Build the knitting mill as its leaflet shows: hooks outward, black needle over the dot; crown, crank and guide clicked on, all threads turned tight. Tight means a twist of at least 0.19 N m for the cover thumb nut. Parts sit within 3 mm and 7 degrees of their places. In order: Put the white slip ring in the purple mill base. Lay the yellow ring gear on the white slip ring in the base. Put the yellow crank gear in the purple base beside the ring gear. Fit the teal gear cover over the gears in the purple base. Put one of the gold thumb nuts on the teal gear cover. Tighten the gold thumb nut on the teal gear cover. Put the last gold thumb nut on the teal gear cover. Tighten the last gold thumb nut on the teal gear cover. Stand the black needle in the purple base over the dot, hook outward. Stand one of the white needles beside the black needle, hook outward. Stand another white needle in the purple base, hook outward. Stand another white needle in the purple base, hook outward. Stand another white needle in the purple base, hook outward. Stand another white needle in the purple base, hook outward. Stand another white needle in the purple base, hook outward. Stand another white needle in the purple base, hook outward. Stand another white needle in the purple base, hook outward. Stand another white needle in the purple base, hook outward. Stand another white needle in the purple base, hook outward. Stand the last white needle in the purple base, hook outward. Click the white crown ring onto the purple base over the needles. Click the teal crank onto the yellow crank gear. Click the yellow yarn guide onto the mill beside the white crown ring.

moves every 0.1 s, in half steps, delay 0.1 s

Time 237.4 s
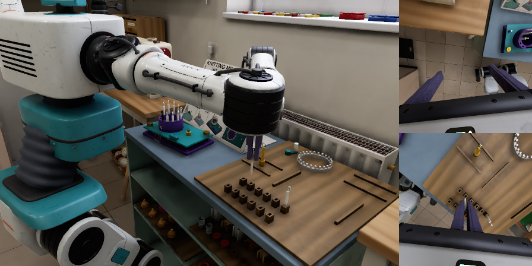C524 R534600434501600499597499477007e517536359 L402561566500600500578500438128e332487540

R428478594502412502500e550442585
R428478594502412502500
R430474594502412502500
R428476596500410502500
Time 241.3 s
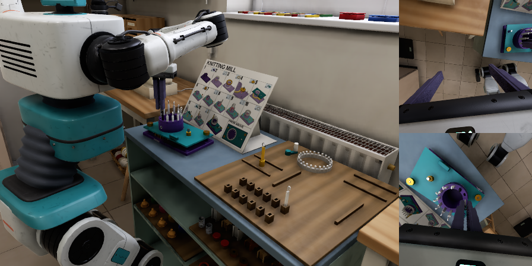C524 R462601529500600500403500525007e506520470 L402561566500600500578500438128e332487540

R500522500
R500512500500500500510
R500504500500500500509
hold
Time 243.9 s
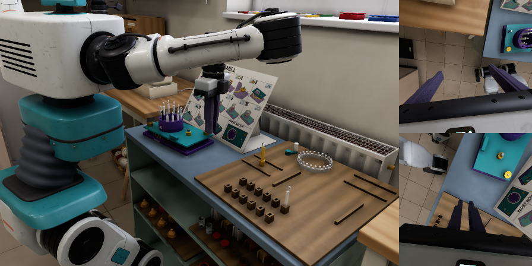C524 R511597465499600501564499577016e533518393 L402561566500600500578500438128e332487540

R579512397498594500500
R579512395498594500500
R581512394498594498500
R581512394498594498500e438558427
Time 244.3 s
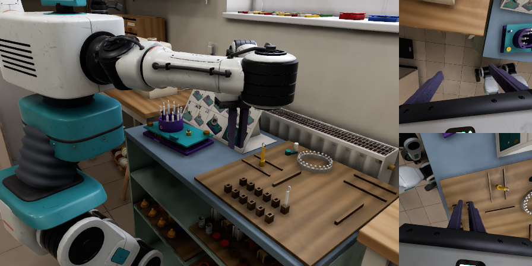C524 R528599442499600501599501517016e523531366 L402560566500600500578500438128e332487540

R581512394496594499500e445552444
R579512397496592501500
R579512397498592500500
R572512404498584498500e466524475
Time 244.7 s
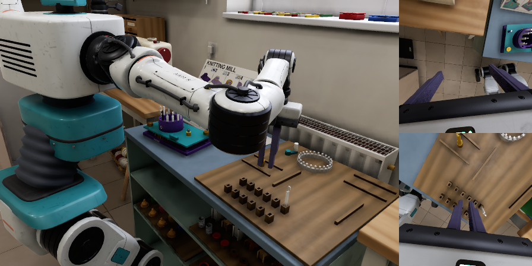C524 R545601419499600501586501449016e510542353 L402560566500600500578500438128e332487540

R545508438498552498500
R517504477
hold
R502500498498500498500
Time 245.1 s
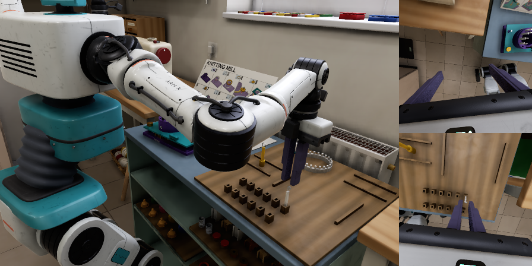C524 R555603406499600501559501419016e506546350 L402561566500600500578500438128e332487540

hold
R500500500
hold
hold
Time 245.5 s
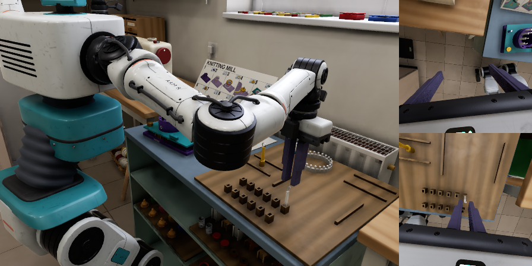C524 R555603406500600500558500419016e506546350 L402561566500600500578500438128e332487540

R500522500
R500542502
R500550500
R500546500
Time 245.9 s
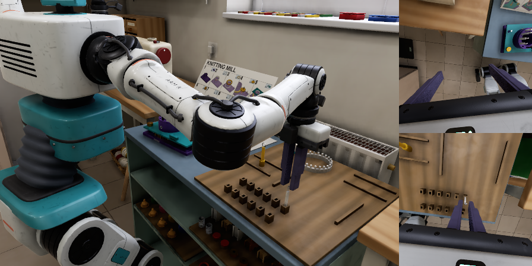C524 R555608406500600500559500419016e506545349 L402561566500600500578500438128e332487540

R500530500e498506500
R500512500
hold
hold
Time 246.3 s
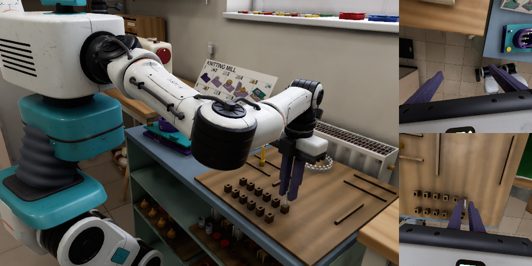C524 R555614406500600500558500419016e505546349 L402560566500600500578500438128e332487540

R500500500500500500484
hold
hold
hold
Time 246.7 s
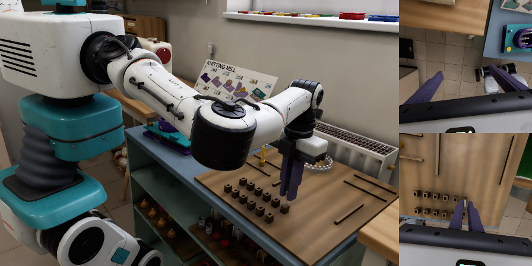C524 R555615406500600500558500419008e505546349 L402561566500600500578500438128e332487540

hold
hold
R500466500
R495436507500494500500
R469446537500462500500e514494510
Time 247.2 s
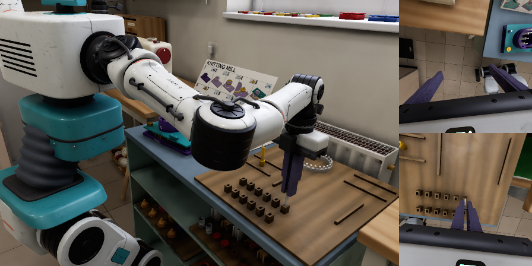C524 R555609406500600500559500419007e505545349 L402561566500600500578500438128e332487540

R444470570498426500500e525490518
R434480583498410500500
R430480586500408502500
R431480588503408504500
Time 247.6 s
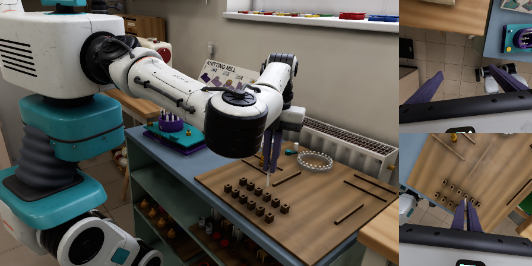C524 R543602421501600499593499462007e510542353 L402561566500600500578500438128e332487540

R431480588500408502500
R430480586500408502500
R430480586500408502500
R433480587502410502500
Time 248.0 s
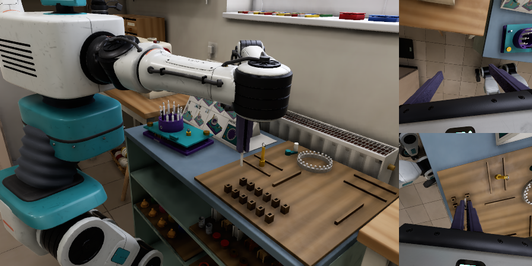C524 R528598440501600499595500532007e521533364 L402561566500600500578500438128e332487540

R433480587502410502500e542440589
R430480586500408502500
R432478586500408502500
R433480587501408504500
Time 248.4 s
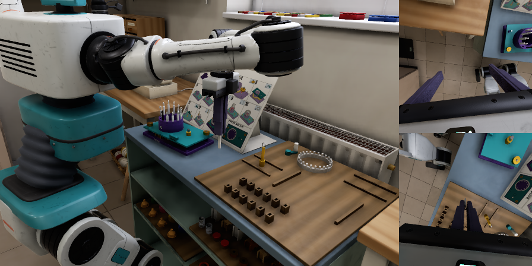C524 R512593459501600499551500586007e531520385 L402560566500600500578500438128e332487540

R433480587502410502500e507456610
R431480588502410502500e497460612
R431478588502408502500e489470611
R433480587500408502500e481480612
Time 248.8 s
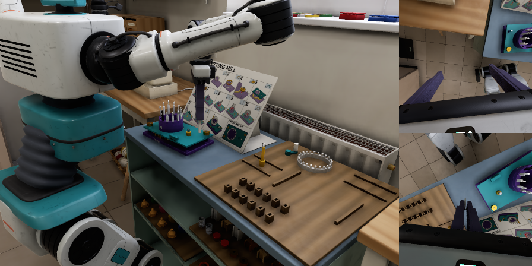C524 R497589478500600499483501599007e533510411 L402561566500600500578500438128e332487540

R432480586502410502500e474486605
R432480586502410502500e467492602
R432480586502408500500e461498599
R432486586502408500500e454504596
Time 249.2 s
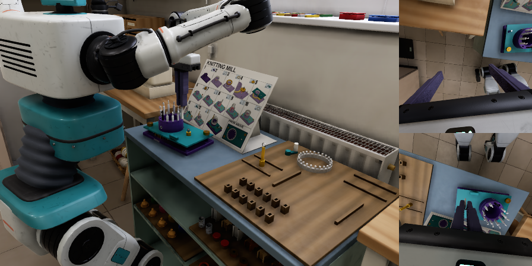C524 R482584498500600499423501564007e528506435 L402560566500600500578500438128e332487540

R432490586502408502500e449510591
R432494586502408502500e445512586
R436502583502414500500
R453520562502436500500
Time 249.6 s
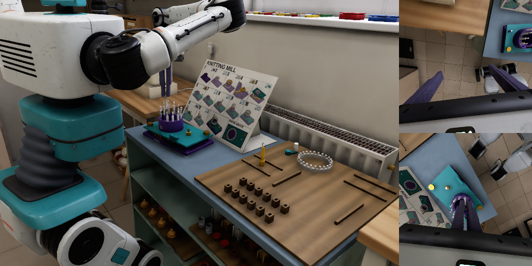C524 R467582517500600499400500499007e516508457 L402560566500600500578500438128e332487540

R473538537502462500500
R492552515502482500500
R499556504
R500538500
